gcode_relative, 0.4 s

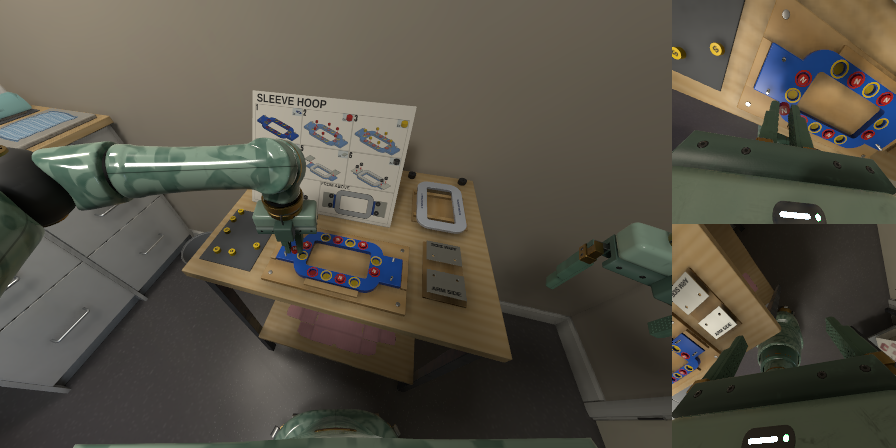R 290 -389 157, 0 0 -100, -59 -81 0, 110. L 454 89 71, 0 1 -100, 0 -100 -1, 14. Base. Head -1 48. Camera 164 -1 473, 66 -1 -75, -1 -100 0

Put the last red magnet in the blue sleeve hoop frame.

T2 G91 G1 X-31.8 Y-33.5 Z-11.3 A0.0 B0.0 C0.0 S10.6
